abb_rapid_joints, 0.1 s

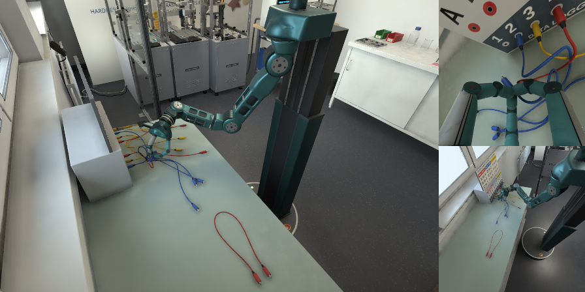R joints 33 23 86 75 -72 111, 608 -111 84, 57 37 -74, -58 -45 -68, 1, tips 0 -5 134, 9 5 137, -9 5 137. Torso joints 679. Base. Camera 753 685 792, -40 -65 -64, -86 50 2
MoveAbsJ [32.7,22.9,86.4,75.1,-72.2,110.9], vmax, fine, tool0;
g_MoveTo 1.0;
Set_thumb [0.0,-5.1,133.5];
Set_index [9.1,5.3,137.3];
Set_middle [-9.4,5.4,137.2];
Set_torso [678.9];
Set_base [0.0,0.0,0.0];

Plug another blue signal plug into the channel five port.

MoveAbsJ [36.3,23.4,83.6,73.6,-63.0,110.8], vmax, fine, tool0;
g_MoveTo 0.0;
Set_thumb [0.0,2.9,127.9];
Set_index [-8.4,-4.8,121.6];
Set_middle [8.0,-4.5,121.5];
